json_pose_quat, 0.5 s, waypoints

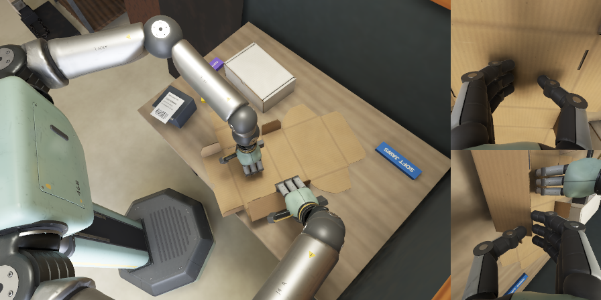R 599 -178 142, -1 60 -80, -1 80 60, 7, tips 0 -8 139, 23 16 144, 0 17 145, -23 16 144. L 541 -4 21, 0 0 -100, -1 100 0, 37, tips 0 28 145, 23 -25 147, 0 -27 147, -23 -26 147. Base. Camera 440 -352 967, 4 41 -91, 94 -33 -11
{"right": {"position": [0.599, -0.178, 0.142], "rotation": [0.004, 0.005, -0.949, -0.314], "gripper": 0.007, "thumb": [0.000, -0.008, 0.139], "index": [0.023, 0.016, 0.144], "middle": [0.000, 0.017, 0.145], "ring": [-0.023, 0.016, 0.144]}, "left": {"position": [0.541, -0.004, 0.021], "rotation": [0.002, -0.003, 1.000, -0.002], "gripper": 0.037, "thumb": [0.000, 0.028, 0.145], "index": [0.023, -0.025, 0.147], "middle": [0.000, -0.027, 0.147], "ring": [-0.023, -0.026, 0.147]}, "base": [0.000, 0.000, 0.000]}

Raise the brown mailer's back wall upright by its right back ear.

{"right": {"position": [0.666, -0.156, 0.114], "rotation": [0.045, 0.001, -0.996, -0.072], "gripper": 0.029, "thumb": [0.000, -0.025, 0.145], "index": [0.023, 0.023, 0.147], "middle": [0.000, 0.022, 0.147], "ring": [-0.023, 0.022, 0.147]}, "left": {"position": [0.541, 0.001, 0.011], "rotation": [0.001, -0.002, 1.000, 0.003], "gripper": 0.045, "thumb": [0.000, 0.034, 0.147], "index": [0.023, -0.028, 0.147], "middle": [0.000, -0.028, 0.148], "ring": [-0.023, -0.028, 0.147]}}
